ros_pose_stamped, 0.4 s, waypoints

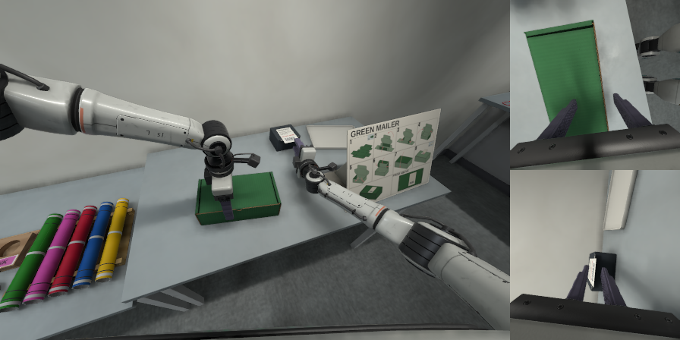R 751 -212 81, 98 1 -17, -17 0 -98, 30. L 448 72 93, 2 0 -100, -99 -10 -2, 88. Base. Camera 148 -3 572, 68 -2 -74, -3 -100 0
right_pose: {position: {x: 0.7513, y: -0.2124, z: 0.0814}, orientation: {x: -0.543, y: 0.541, z: -0.451, w: 0.458}}
right_gripper: {position: 0.0298}
left_pose: {position: {x: 0.4483, y: 0.0724, z: 0.0926}, orientation: {x: -0.743, y: 0.669, z: -0.007, w: 0.005}}
left_gripper: {position: 0.0880}
base: {forward: 0.0000, left: 0.0000, turn_left: 0.000}

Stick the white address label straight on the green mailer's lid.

right_pose: {position: {x: 0.7654, y: -0.2129, z: 0.0785}, orientation: {x: -0.543, y: 0.541, z: -0.451, w: 0.457}}
left_pose: {position: {x: 0.4472, y: 0.0725, z: 0.0875}, orientation: {x: -0.743, y: 0.670, z: -0.001, w: -0.001}}
